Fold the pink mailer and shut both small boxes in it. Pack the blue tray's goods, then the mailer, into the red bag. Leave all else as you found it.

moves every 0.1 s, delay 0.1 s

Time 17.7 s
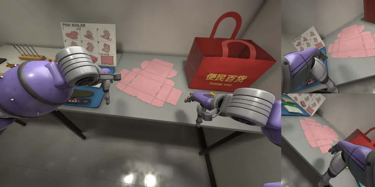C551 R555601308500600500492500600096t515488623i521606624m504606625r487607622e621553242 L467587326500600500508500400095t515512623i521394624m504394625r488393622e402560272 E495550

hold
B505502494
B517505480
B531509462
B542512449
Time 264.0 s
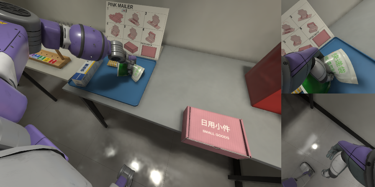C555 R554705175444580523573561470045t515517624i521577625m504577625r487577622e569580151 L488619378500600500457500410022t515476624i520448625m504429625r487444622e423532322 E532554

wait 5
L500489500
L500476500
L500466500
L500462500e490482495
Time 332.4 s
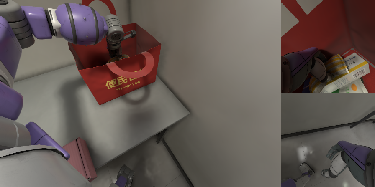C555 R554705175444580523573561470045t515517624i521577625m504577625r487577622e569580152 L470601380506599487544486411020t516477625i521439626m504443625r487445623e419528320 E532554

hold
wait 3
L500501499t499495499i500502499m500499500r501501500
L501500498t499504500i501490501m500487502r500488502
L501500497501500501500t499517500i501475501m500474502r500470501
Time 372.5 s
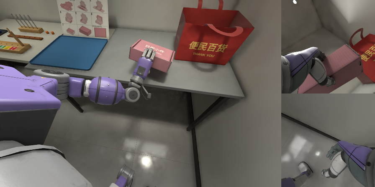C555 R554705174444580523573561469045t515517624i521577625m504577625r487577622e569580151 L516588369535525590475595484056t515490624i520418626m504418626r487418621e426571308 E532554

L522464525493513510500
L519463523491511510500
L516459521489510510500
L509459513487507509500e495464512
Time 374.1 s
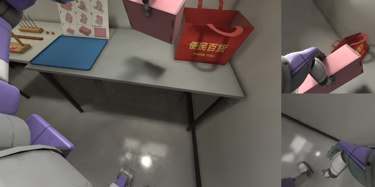C555 R554705175444580523573561470045t515517624i521577625m504577625r487577622e569580152 L511532371516593533446537424056t515490624i521418626m504418626r487418621e419518319 E532554

L485472489485493506500e513478502
L485472489485494506500
L484472489484494506500
L484472490484493507500
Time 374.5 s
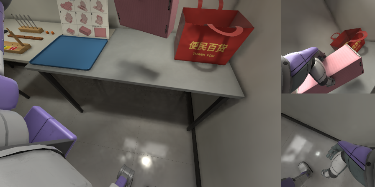C555 R554705175444580523573561470045t515517624i521577625m504577625r487577622e569580152 L504520365505599511452512413056t514490624i522419625m504418626r487418621e423509320 E532554

L486473490486494506500
L492484494492496504500t502469494
hold
L500500500
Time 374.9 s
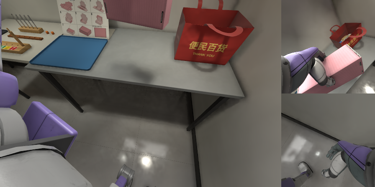C555 R554705175444580523573561470045t515517624i521577625m504577625r487577622e569580152 L499512361497600495458494409056t514490624i522419625m504418626r487418621e429502320 E532554

hold
hold
hold
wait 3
B504502497
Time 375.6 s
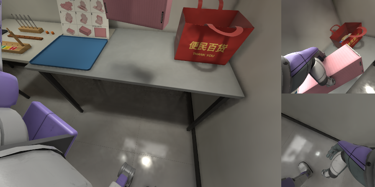C555 R554705175444580523573561470045t515517624i521577625m504577625r487577622e569580151 L499512361497600495458494409056t514490624i522419625m504418626r487418621e430502320 E532554

B512506492
L500500502499500500500t503469494 B520510486
B529514480
B537517474
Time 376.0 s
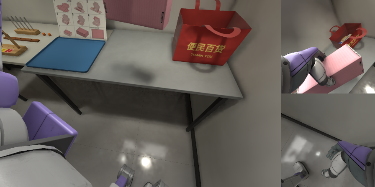C555 R554705175444580523573561470045t515517624i521577625m504577625r487577622e569580152 L499511361497600495458494409056t515490624i522419625m504418626r487418621e430502321 E532554

B544520469
B549522466
B555525462
B559527459
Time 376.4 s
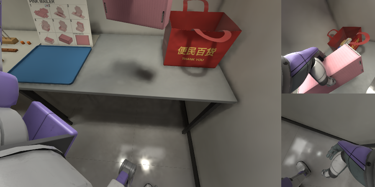C555 R554705175444580523573561470045t515517624i521577625m504577625r487577622e569580152 L499511361497600494458494409056t516490624i522418625m504418626r487418621e430502320 E532554

B560527458
B561527458
B562527457
B560527458
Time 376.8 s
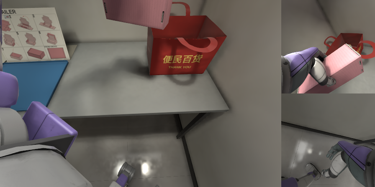C555 R554705175444580523573561470045t515517624i521577625m504577625r487577622e569580152 L499511361497600494458494409056t516490624i522418625m504418626r487418621e430502320 E532554

B558526459
B555525461
B548522466
B543520470
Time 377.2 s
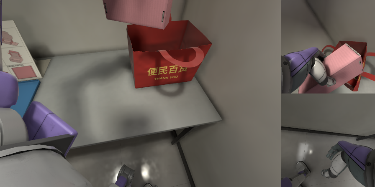C555 R554705174444580523573561469045t515517624i521577625m504577625r487577622e569580151 L499512361497600494458493409056t516490624i522418625m504418626r487418621e430502319 E532554

B536517475
B527513481
B520509486
L500498497 B512505491
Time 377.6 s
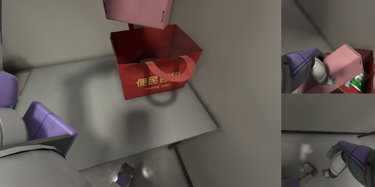C555 R554705174444580523573561469045t515517624i521577625m504577625r487577622e569580151 L499512361497600494458493409056t516490624i522418625m504418626r487418621e430502319 E532554

hold
hold
hold
hold
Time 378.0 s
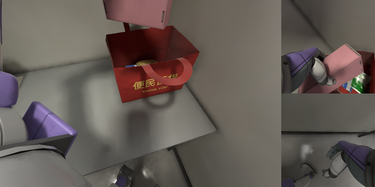C555 R554705175444580523573561469045t515517624i521577625m504577625r487577622e569580152 L499512361497600494458494409056t516490624i522418625m504418626r487418621e430502320 E532554

hold
Lt500469494i499517497
hold
hold
hold
